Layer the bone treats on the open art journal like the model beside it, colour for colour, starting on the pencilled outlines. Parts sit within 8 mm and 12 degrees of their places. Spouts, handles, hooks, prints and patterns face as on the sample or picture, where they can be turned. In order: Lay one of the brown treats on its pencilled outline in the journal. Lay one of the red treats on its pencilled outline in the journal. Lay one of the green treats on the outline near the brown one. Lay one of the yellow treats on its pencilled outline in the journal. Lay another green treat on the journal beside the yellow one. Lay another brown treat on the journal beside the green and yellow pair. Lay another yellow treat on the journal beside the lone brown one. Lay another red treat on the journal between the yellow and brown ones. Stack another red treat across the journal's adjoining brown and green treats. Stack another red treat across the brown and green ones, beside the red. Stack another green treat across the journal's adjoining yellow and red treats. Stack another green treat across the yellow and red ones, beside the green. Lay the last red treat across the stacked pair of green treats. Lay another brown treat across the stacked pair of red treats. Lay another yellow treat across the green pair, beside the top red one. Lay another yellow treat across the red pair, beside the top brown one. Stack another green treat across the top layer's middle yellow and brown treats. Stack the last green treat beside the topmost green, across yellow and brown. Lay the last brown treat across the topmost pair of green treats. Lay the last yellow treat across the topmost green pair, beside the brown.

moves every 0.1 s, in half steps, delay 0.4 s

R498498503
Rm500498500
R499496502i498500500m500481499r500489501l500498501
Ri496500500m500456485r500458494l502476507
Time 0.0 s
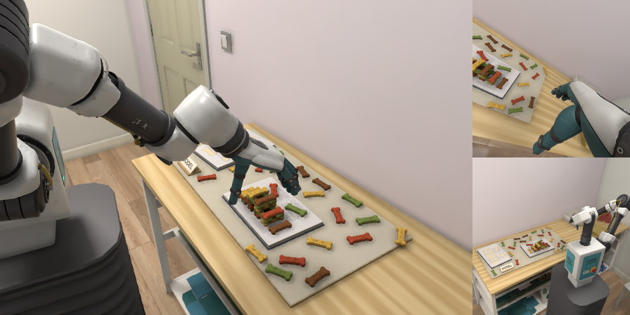C531 R507606396500600500593500538096t515488623i521606624m504606625r487607622l472604602e439514335

Ri495500500m502445462r502437467l506446496
Rm502460457r503450448l507440468
Ri498500500m502483470l505463455
Rr501497480l501490465
Rm500499494l500500486
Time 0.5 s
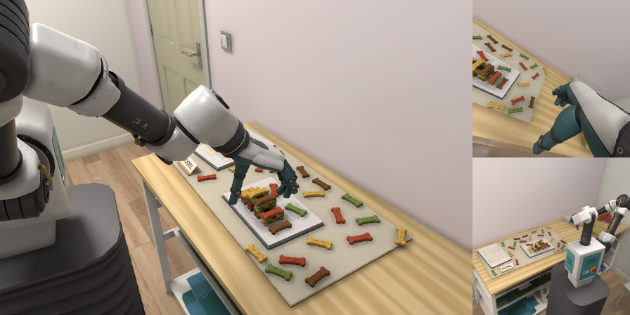C531 R507606396500600500593500538085t515488623i518605624m504571617r487576620l473588608e439514335

Rm500500495r500501495l500501494
B500498503
B499492511
B498484522
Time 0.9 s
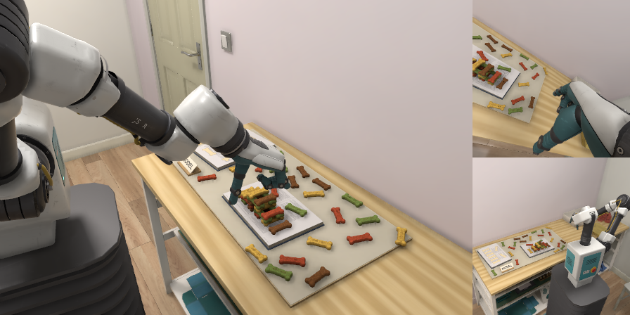C531 R507606396500600500593500538072t515488623i515605624m506543579r490539570l478539564e439514335

B498475533
B498468543
B497462551
B497458556
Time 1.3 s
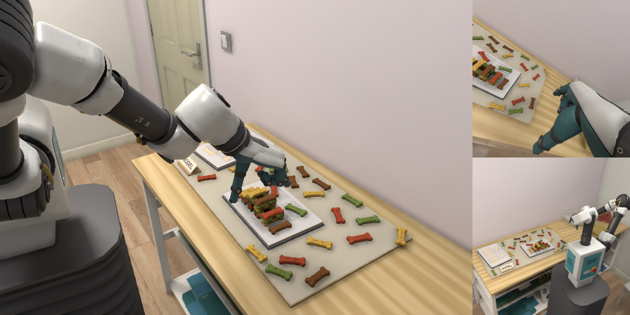C531 R508606398500600500592500540072t515488623i515606624m506543574r490540566l478539560e440514334

B497455561
B498453563
B498453563
B498454562
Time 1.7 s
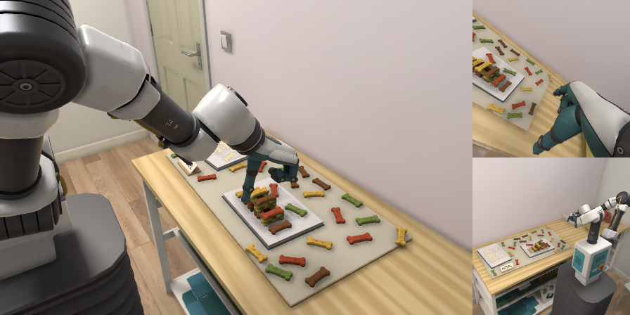C531 R514606400500600500586500552072t515488623i515606624m506543574r490540566l479539560e453515329

B497457558
B497461552
B498468544
B498475535
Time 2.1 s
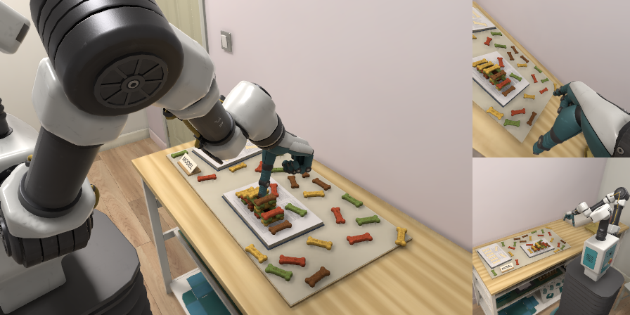C531 R520606407500600500574500567072t515488623i515606624m506543574r490540566l479539560e474514326

B498482525
B499490514
hold
hold
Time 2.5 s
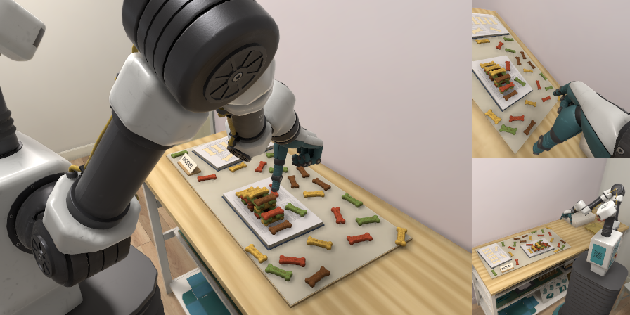C531 R525606412499600500564500577072t515488623i515606624m506543574r490540566l479539560e491514326

hold
hold
hold
hold
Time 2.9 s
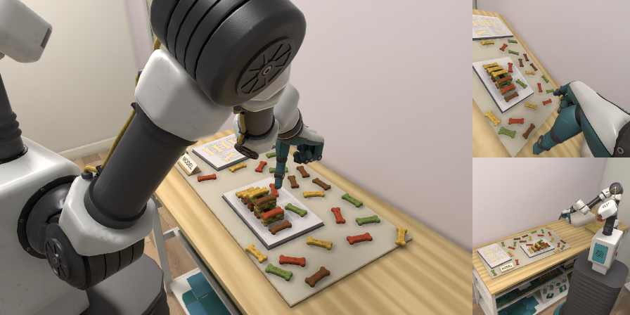C531 R525606415500600500561500579072t515488623i515606624m506543574r490540566l479539560e497514328

hold
hold
hold
R498496501
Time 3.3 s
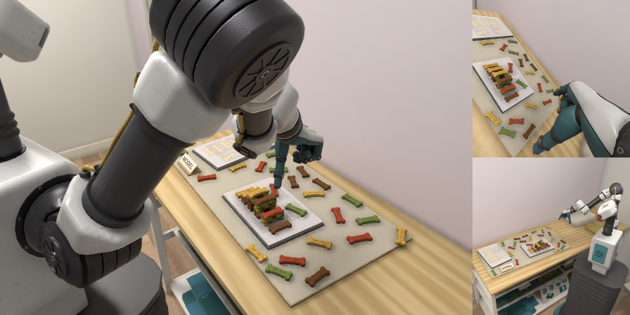C531 R525606414499600500561500579072t515488623i515606624m506543574r490540566l479539560e497514327

R504494498
R510492498501500497500
R515488495502500495500
R522484494503498492500
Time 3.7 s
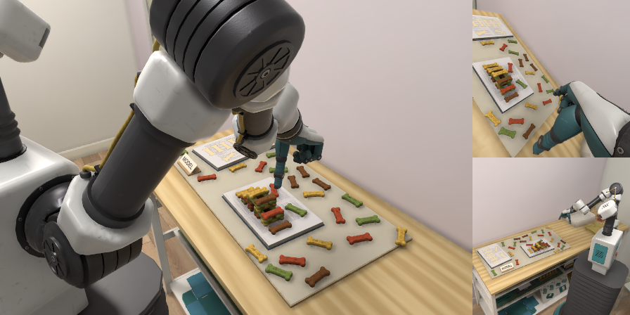C531 R525606415500600500561500579072t515488623i515606624m506543574r490540566l479539560e497514327

R529480491502498490500
R536478488502498490500
R542478485501498488500
R546478481501498488500
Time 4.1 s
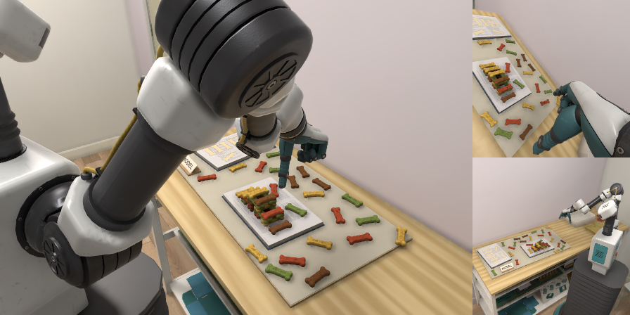C531 R528604414502600501561498580072t515488623i515606624m506543574r490540566l479539560e499516325

R550478475499500489500
R553480471499500487500
R555482468497498488500
R556488463495498489500
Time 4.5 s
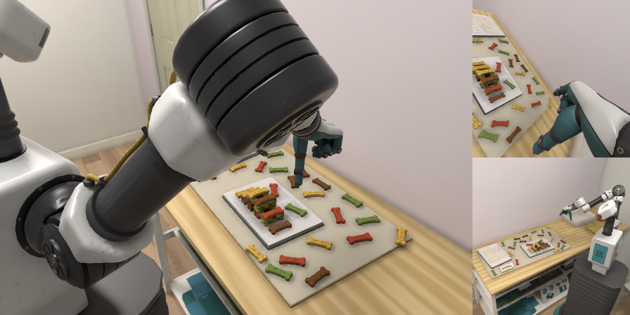C531 R536601411509600502559493580072t515488623i515606624m506543574r490540566l479539560e502521318

R558492458493498490500
R557500456494496492500
R553506453492494493500
R549516453489494496500
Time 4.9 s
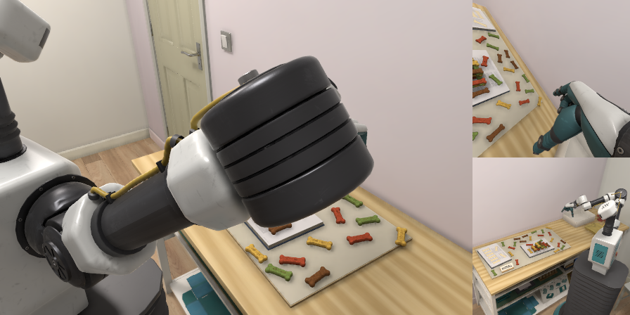C531 R548598405516599502558490581072t515488623i515606624m506543574r490540566l479539560e507530309

R542526454488492499500
R536534459487490501500
R531540463486486504500
R524548467485482507500
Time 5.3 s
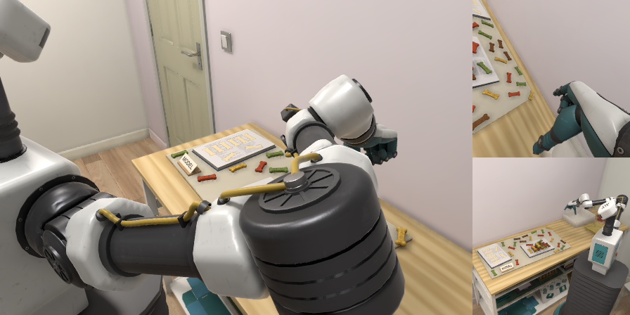C531 R559599396521598498555490583072t515488623i515606624m506543574r490540566l479539560e513546299

R514554474486478509500
R507560481487474510500
R499562489489472510500
R492564497490468511500e509626533
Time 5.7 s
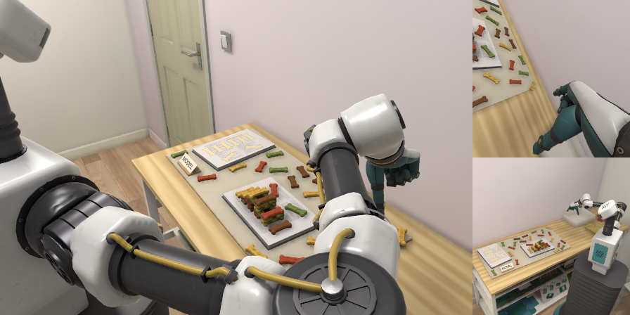C531 R566606387519598491548498588072t515488623i515606624m506543574r490540566l479539560e517565295

R484564508493464512500
R477566517493460514500
R473562522495458513500
R466556527497458512500
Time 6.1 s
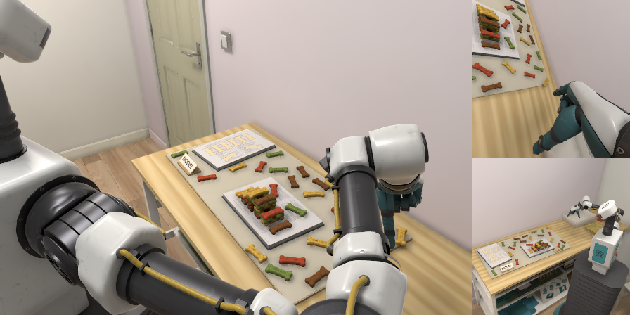C531 R568619383514598486531509595072t515488623i515606624m506543574r490540566l479539560e519580295

R462550531500456513500
R459546535501456511500
R460540536504458509500
R460536536506458508500
